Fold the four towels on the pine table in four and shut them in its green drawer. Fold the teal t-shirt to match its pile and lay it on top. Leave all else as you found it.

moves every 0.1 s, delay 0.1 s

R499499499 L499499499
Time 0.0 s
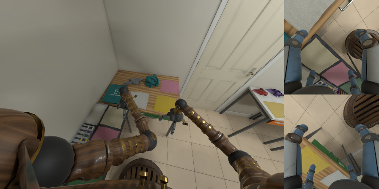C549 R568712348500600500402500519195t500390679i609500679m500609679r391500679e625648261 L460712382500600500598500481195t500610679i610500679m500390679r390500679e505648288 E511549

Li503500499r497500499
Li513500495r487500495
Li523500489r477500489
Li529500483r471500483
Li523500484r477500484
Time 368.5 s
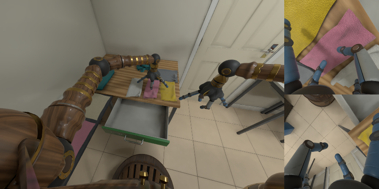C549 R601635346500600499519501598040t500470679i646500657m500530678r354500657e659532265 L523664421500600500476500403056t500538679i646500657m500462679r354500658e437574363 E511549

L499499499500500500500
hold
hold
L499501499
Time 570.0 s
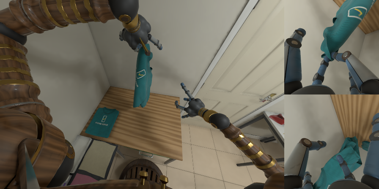C549 R574648361468547582407500463056t500462679i646500657m500538679r360500663e651626214 L496553393515564575474576440000t500509678i616500677m507492680r384500677e382522338 E511549

R499488499e498486501 L498488498e500487502
Re499493502 L498493498e500494501
hold
L499499499
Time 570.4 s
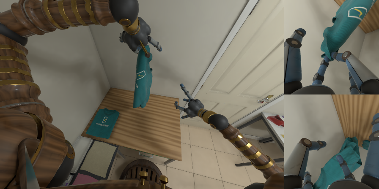C549 R574650361468547582407500463056t500462679i646500657m500538679r360500663e650627214 L496554393515564575474576440000t500509678i616500677m507492680r384500677e382523339 E511549

hold
R499498498
R499498498
hold
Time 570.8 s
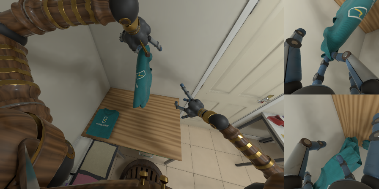C549 R574649361468547582407500463056t500462679i646500657m500538679r360500663e650627213 L496554393515564575474576440000t500509678i616500677m507492680r384500677e382523338 E511549

hold
hold
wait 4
R499499498501498501500 L499498496500502500500
R498499497503495502500 L499498494500505500500
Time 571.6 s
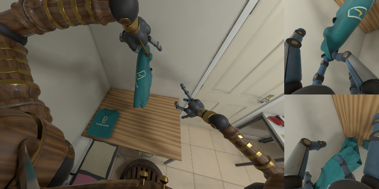C549 R574649361467547582407500463056t500462679i646500657m500538679r360500663e651626213 L496554392515564575473576440000t500509678i616500677m507492680r384500677e381523338 E511549

R498498497504492503500 L498499493499508500500
R497498496505489504500 L498499491499511500500
R498498496506488504500 L498498491499512500500
R498498496506488504500 L498499491498512501500
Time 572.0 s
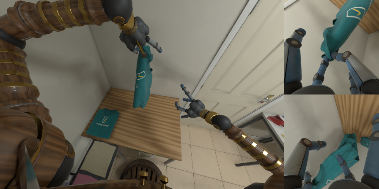C549 R573649360454539580413498451056t500462679i646500657m500538679r360500663e659611214 L496554390525565571465575444000t500509678i616500677m507491680r384500677e375529337 E511549

R498498496506488504500 L499499491498512501500e487512495
R499498496506488505500 L499499492499511500500
R499498497506489505500 L498499491499511500500
R498498497506489504500 L498499491498512500500
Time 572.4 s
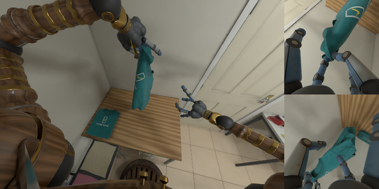C549 R573648358439529574423498437056t500462679i646500657m500538679r360500663e668584228 L496554386536567565455573449000t500509678i616500677m507491680r384500677e370534335 E511549

R497498497506488504500 L498498491498512500500
R496498497506488504500 L498499491499512500500
R494499498505488505500 L499499491499511500500
R493500499504488506500 L499499491499511501500
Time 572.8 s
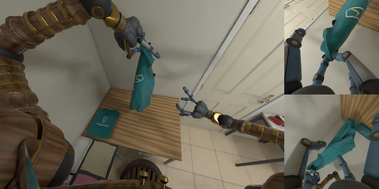C549 R571647357426518564435500424056t500462679i646500657m500538679r360500663e669570244 L497554382546569556446572457000t500509678i616500677m507491680r384500677e366542333 E511549

R492501500504489507500e493496539 L499499492499511501500
R491501500503489507500e492504535 L500499492499510501500
R490500501503489507500e493515525 L500498492499510501500
R489501500504489508500e493522521 L500498492499511501500
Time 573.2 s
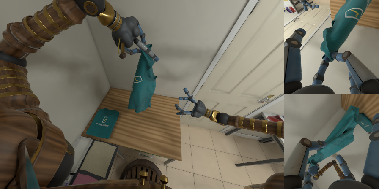C549 R568647357414507551449498414056t500462679i646500657m500538679r360500663e667572256 L497554379553571547438570465000t500510678i616500677m507491680r384500677e365546333 E511549

R489501500504489508500e493526517 L499499491499511501500
R490501501503489507500e492527516 L500499492499510501500
R490501501503489507500e490524520 L500499492499510501500
R489501501503489508500e488526521 L500499492499511501500
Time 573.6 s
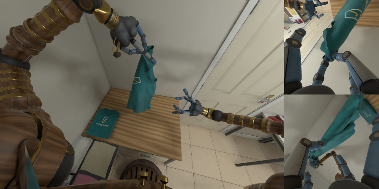C549 R563647357407494536464498407056t500462679i646500657m500538679r360500663e663582264 L498554376558572537432568475000t500510678i616500677m507491680r384500677e365551334 E511549

R489501501503490508500e487529519 L499499493499511501500
R490501501504490507500e486526520 L499499493499510501500
R491500500503491505500 L499499493499508501500
R494500500502494504500 L500499494499506501500
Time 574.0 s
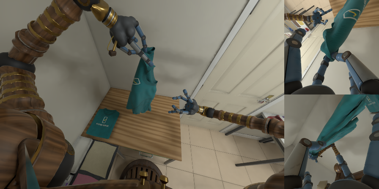C549 R559648357404482520480499402056t500462679i646500657m500538679r360500663e658592271 L498554372562574526427567485000t500510678i616500677m507491680r384500677e366555335 E511549

R497499499
L500498497500501500500
R499499498500500500500 L499498497
R499499499
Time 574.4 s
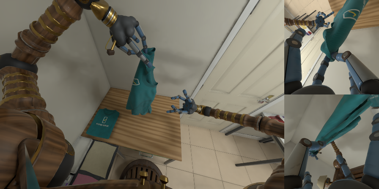C549 R558648357404480517483500401056t500462679i646500657m500538679r360500663e657594273 L498554371563574523426566487000t500510678i616500677m507491680r384500677e366555336 E511549

hold
hold
hold
hold
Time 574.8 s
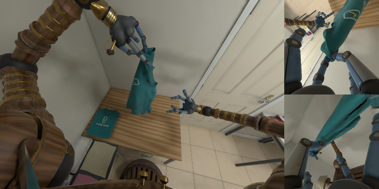C549 R558648357404479516483500401056t500462679i646500657m500538679r360500663e657594273 L498554372563574523426566487000t500510678i616500677m507491680r384500677e366555336 E511549

hold
hold
hold
hold
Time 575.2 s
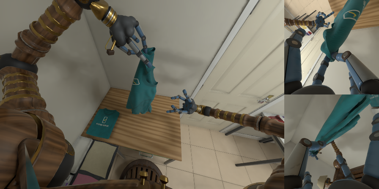C549 R558648357404479516483500401056t500462679i646500657m500538679r360500663e657594273 L498554371563574523426566487000t500510678i616500677m507491680r384500677e366555336 E511549

hold
hold
hold
hold
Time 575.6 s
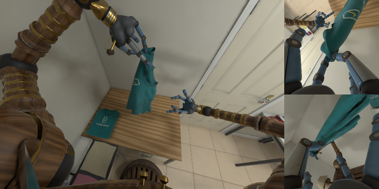C549 R558648357404480516483500401056t500462679i646500657m500538679r360500663e657594273 L498554371563574523426566487000t500510678i616500677m507491680r384500677e366555336 E511549

hold
hold
hold
hold
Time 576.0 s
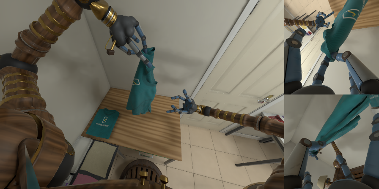C549 R558648357404479516483500401056t500462679i646500657m500538679r360500663e657594273 L498554371563574523426566487000t500510678i616500677m507491680r384500677e366555336 E511549

hold
hold
hold
hold
hold
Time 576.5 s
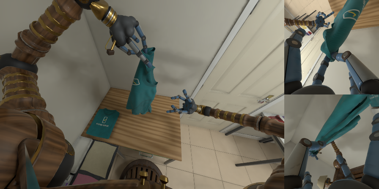C549 R558648357404479516483500401056t500462679i646500657m500538679r360500663e657594273 L498554371563574523426566487000t500510678i616500677m507491680r384500677e366555336 E511549

hold
hold
hold
hold
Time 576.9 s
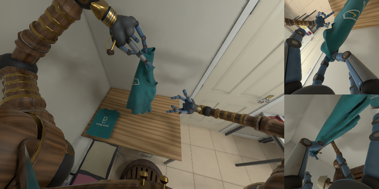C549 R558648357404479516483500401056t500462679i646500657m500538679r360500663e657594273 L498554371563574523426566487000t500510678i616500677m507491680r384500677e366555336 E511549

R494497499
R488496500500499500500
R482494501500498500500
R477493501500498500500
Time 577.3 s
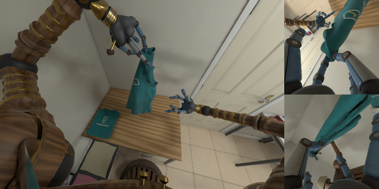C549 R553647358403479515485500401056t500462679i646500657m500538679r360500663e656594275 L498554371563574523426566487000t500510678i616500677m507491680r384500677e366555336 E511549

R474493501500498500500e492500517
R474492502500497500500
R475492502
R475492501501498500500
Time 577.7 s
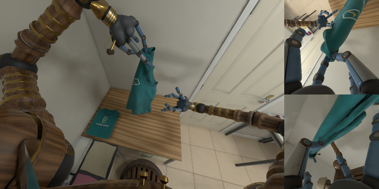C549 R542643359403479511488500401056t500462679i646500657m500538679r360500663e654593280 L498554371563574523426566487000t500510678i616500677m507491680r384500677e366555336 E511549

R475492501501498500500
R476493501500498500500
R481494500e492499514
R486496500500499500500e493498512
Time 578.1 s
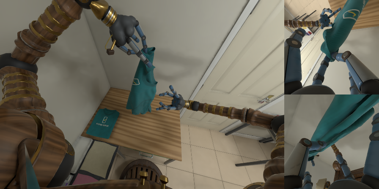C549 R532640360403479509491500400056t500462679i646500657m500538679r360500663e651594285 L498554371563574523426566487000t500510678i616500677m507491680r384500677e366555336 E511549

R492497500e496500506
hold
hold
hold
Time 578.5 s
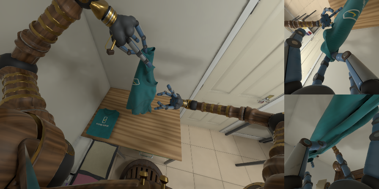C549 R530640360403479508492500400056t500462679i646500657m500538679r360500663e650594286 L498554371563574523426566487000t500510678i616500677m507491680r384500677e366555336 E511549

hold
hold
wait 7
R496499499
R492498499
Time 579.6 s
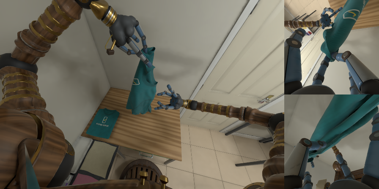C549 R530640361403479508492500400056t500462679i646500657m500538679r360500663e650594287 L498554371563574523426566487000t500510678i616500677m507491680r384500677e366555336 E511549

R488497499
R484497499
R482496499
R482496499
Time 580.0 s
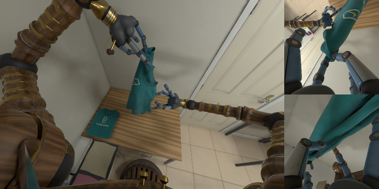C549 R524639361403479508492500400056t500462679i646500657m500538679r360500663e648595288 L498554371563574523426566487000t500510678i616500677m507491680r384500677e366555336 E511549

R483496499e493500510
R484496499e493500510
R487497499
R491498499
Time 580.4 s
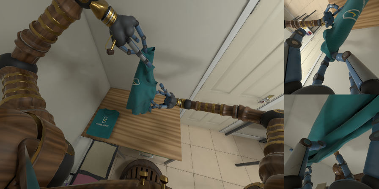C549 R517638361403479508492500400056t500462679i646500657m500538679r360500663e646596291 L498554371563574523426566487000t500510678i616500677m507491680r384500677e367555336 E511549

R496498498
hold
hold
hold
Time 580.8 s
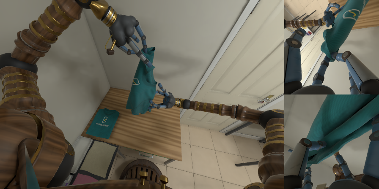C549 R516637361403479508492500400056t500462679i646500657m500538679r360500663e646596291 L498554371563574523426566487000t500510678i616500677m507491680r384500677e366555336 E511549

R500500499
hold
hold
Rt500504500m500496500
hold
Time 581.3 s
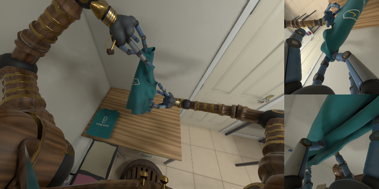C549 R516637361403479508492500400056t500462679i646500657m500538679r360500663e646596292 L498554371563574523426566487000t500510678i616500677m507491680r384500677e367555336 E511549

Rt500504500m500496500
Rt500504500m500495500
Rt500504500
Rt500504500m500495500
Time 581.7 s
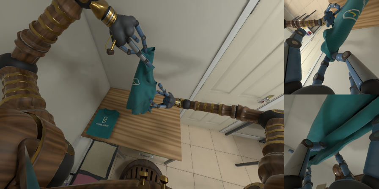C549 R515637361403479508492500400045t500468679i646500657m500533679r360500663e646596292 L498554371563574523426566487000t500510678i616500677m507491680r384500677e366555336 E511549

Rt500504500m500495500
Rt500504500m500495500
Rt500504500m500495500
Rt500504500m500495500
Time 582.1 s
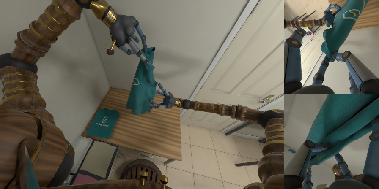C549 R516637361403479508492500400035t500473679i646500657m500527679r360500663e646596292 L498554371563574523426566487000t500510678i616500677m507491680r384500677e366555336 E511549

Rt500504500m500495500
Rt500504500m500495500
Rt500504500m500495500
Rt500504500m500495500
